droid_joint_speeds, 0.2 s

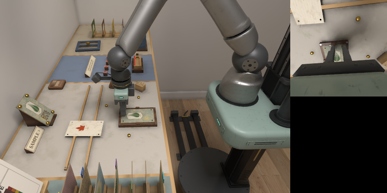R joints 22 36 36 114 -33 40 35, 500 52 36, 0 -1 -100, 0 -100 1, 22. Torso joints 475. Base. Camera 445 642 574, -4 -78 -63, -100 4 1

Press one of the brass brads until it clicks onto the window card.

[0.17, -0.08, 0.11, -0.21, 0.17, 0.28, -0.28, 0.80, 0.000, 0.000, 0.000, 0.00]
